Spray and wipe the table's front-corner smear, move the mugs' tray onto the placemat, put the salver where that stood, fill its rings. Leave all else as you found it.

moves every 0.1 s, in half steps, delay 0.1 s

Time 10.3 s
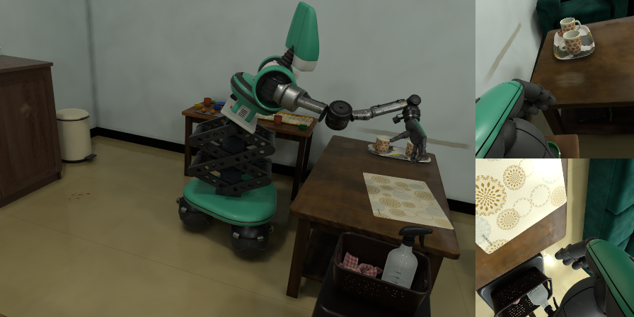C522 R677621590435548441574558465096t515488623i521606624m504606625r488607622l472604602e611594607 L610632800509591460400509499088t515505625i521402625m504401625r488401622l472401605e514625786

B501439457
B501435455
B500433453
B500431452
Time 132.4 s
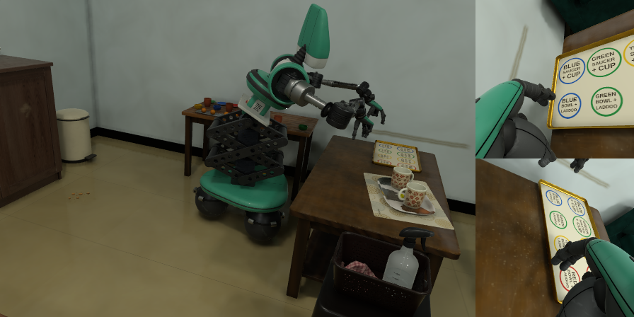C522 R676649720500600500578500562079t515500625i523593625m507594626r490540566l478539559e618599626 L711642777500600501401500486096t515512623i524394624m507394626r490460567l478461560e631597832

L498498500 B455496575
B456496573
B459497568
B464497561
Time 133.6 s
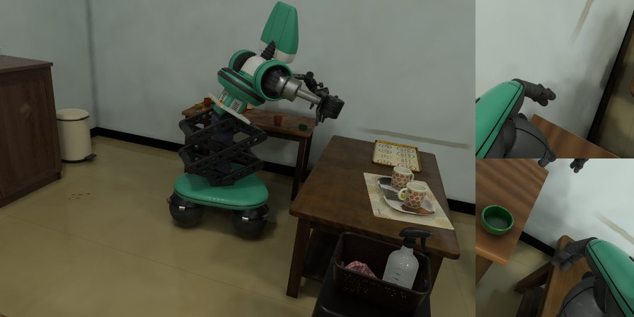C522 R634649775500600500547500588079t515500625i523593625m507594626r490540566l478539559e619599667 L644642841499600501415500448096t515512623i524394624m507394626r490460567l478461560e543597859

B483524544
B479529553
B475533561
B472536568
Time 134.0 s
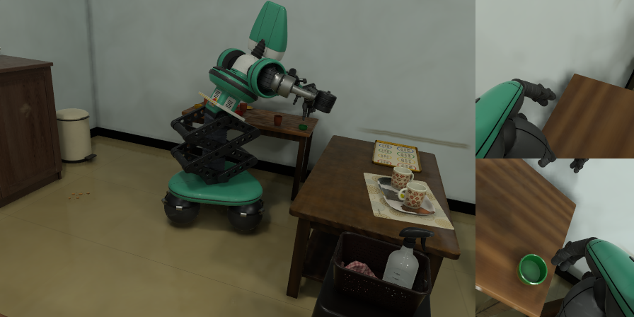C522 R615649801500600500534500594079t515500625i523593625m507594626r490540566l478539559e615599689 L615642868499600501423500436096t515512623i524394624m507394626r490460567l478461560e517597870

B471538573
B470540576
B470540576
B470539574
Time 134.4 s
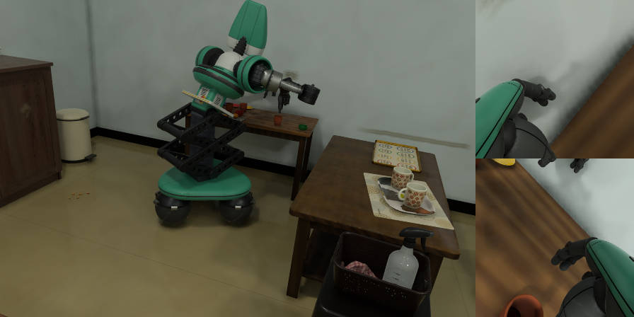C522 R577649837500600500512500599079t515500625i523593625m507594626r490540566l478539559e603599727 L562642902499600500439500421096t515512623i524394624m507394626r490460567l478461560e468597882

B472536570
B475533563
B478529555
B482525546
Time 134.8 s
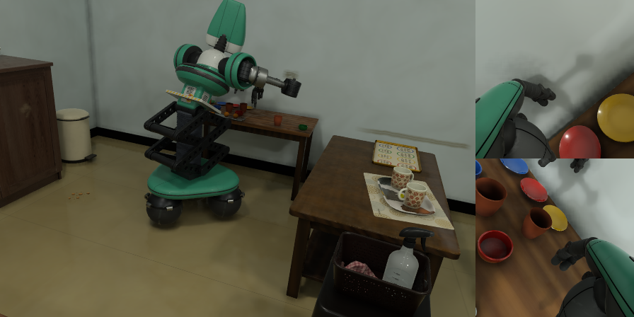C522 R537648861501600500491500600079t515500625i523593625m507594626r490540566l478539559e584599760 L509642922500600500457500410096t515512623i524394624m507394626r490460567l478461560e419597883

B487519536
B492512523
B496505510
hold
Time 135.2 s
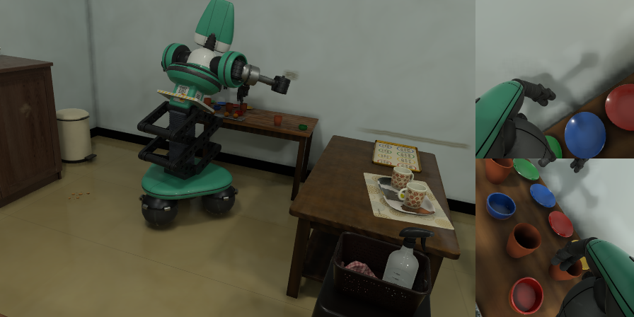C522 R517648869501600500482500598079t515500625i523593625m507594626r490540566l478539559e572599776 L483642927500600500465500406096t515512623i524394624m507394626r490460567l478461560e393597879

hold
hold
hold
hold
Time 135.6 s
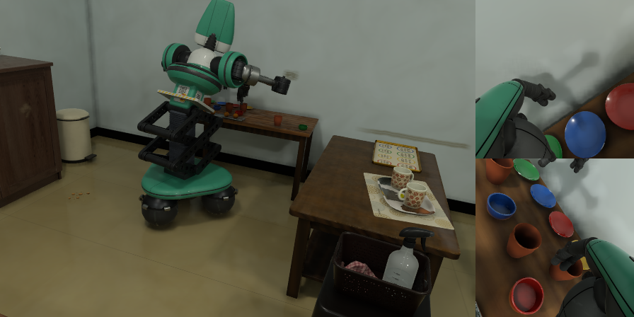C522 R517649869500600500482500598079t515500625i523593625m507594626r490540566l478539559e571599776 L484642927499600500465500406096t515512623i524394624m507394626r490460567l478461560e393597879

hold
R496514507 L501520513
R492526515500502502500 L500540525
R493520511 L501550529
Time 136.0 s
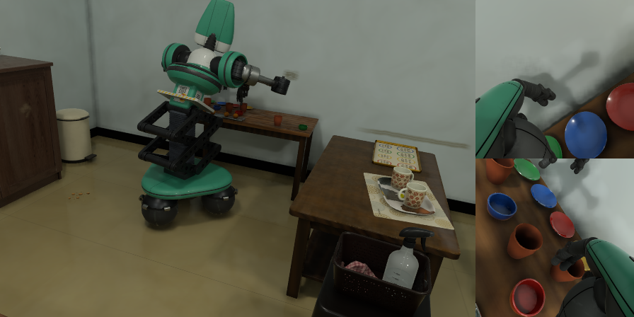C522 R517651870500600500482500598079t515500625i523593625m507594626r490540566l478539559e571599776 L484645928499600500465500406096t515512623i524394624m507394626r490460567l478461560e393598879

R497504503 L502542527
L501524515
L499506506
hold
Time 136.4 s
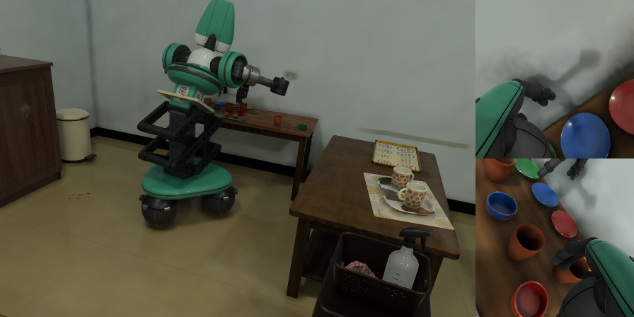C522 R516652871500600500483500599079t515500625i523593625m507594626r490540566l478539559e570601778 L484652933499600500465500406096t515512623i524394624m507394626r490460567l478461560e396601878

hold
R500532500500498498500t500501500i500498500m500498500 L502536499500498498500
R500562502t500502500 L502570499t500498501i500502501m500502500
R500566502t500506501i500496501m500496500r500500497l501500498 L502574499
R500546500t500503500i500495500m500496500r500499500l501500500 L500556502t500496501i500505501m500502500e507514496
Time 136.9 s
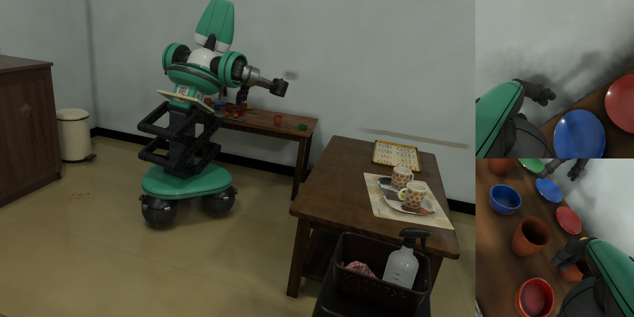C522 R516659871500600500482500598077t515501625i523592625m506593626r490540566l478539559e569604777 L485660933500600500466500406096t515512623i524395624m507394626r490460567l478461560e397604877

R499534498t500502500m500495500r500500501 L498542500i500503501e505508497
R499528498m500496500l500500501 L500530498t500493502i500504501m500504500r500500498l501500498
R500516500t500502500i500499500 L500520498t500499500i500501500r500500499l501500499
Lt500496501i500502500m500501500
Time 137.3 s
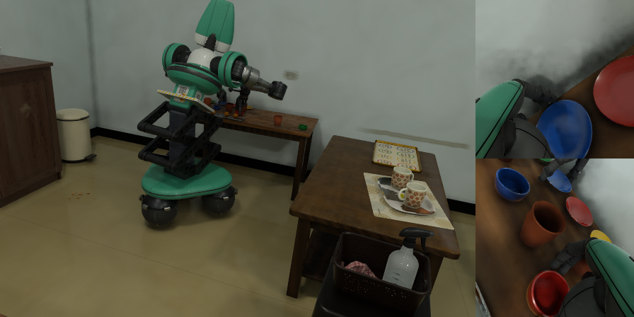C522 R516668871500600500482500598068t515504625i523587625m506587626r490540566l479539559e567608777 L485670933500600500466500406094t515507624i524399626m506397626r490460566l479461560e398607877

R500500500 Lt500493501i500502500m500502500r500500497l500500498
Rt500504500i500497500m500497500 Lt500492501
Rt500509500i500491500m500491500 Ll500500497
Ri500488500m500488500 Lt500493501i500502500m500503501r500500497l501500498
